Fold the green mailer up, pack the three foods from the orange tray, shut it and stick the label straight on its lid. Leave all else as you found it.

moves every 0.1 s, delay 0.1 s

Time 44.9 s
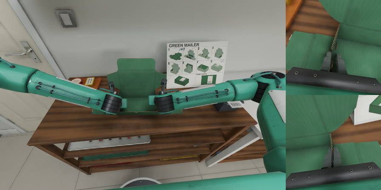C545 R524624369494564577600500507003e618568328 L469628362491575565600506506012e393542315 E495545

L499506514502500500488
L499506509
hold
hold
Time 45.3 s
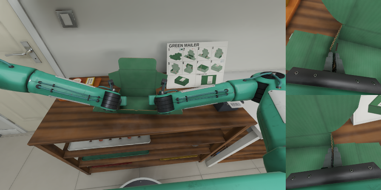C545 R525625369495564577600500506004e619568328 L469628365495576565600503504005e391543314 E495545

L500506504
hold
hold
L500504502502502505529
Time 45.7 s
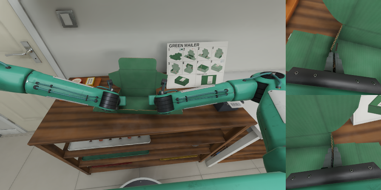C545 R525625369495564577600500506004e618568328 L469628365497576565600501503003e390543314 E495545

L500502499502506505500
L499501499502504505500
L498502500
L498502504
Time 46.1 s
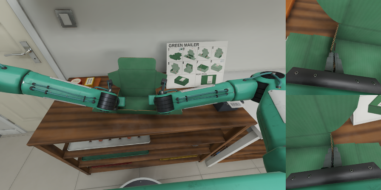C545 R524624369495564577600500507003e618568328 L469628365500575566600503496015e389543312 E495545

L499503509
L500504511e510501506
L501505512502500501500
L501506513
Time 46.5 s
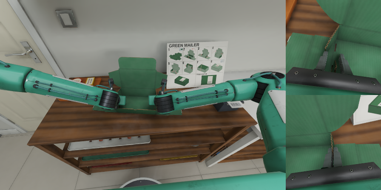C545 R525625369495564577600500507004e618568328 L469628368498575566600505497033e390542313 E495545

L501507512502500500474
L501507509
L502507505502500500470
L503506503
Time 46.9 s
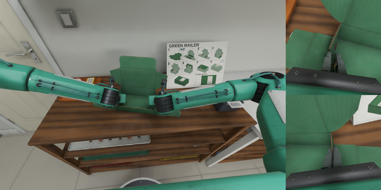C545 R525625369495564577600500506004e618568328 L469628371499576565600504496011e391542314 E495545

hold
hold
hold
hold
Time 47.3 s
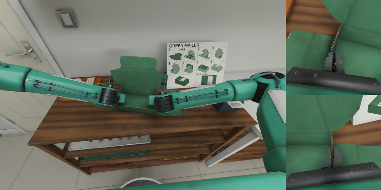C545 R525625369496564577600500506005e619568328 L469628371502576565600502494006e389542313 E495545

R496501497500497501507
hold
hold
L503506502503496505500
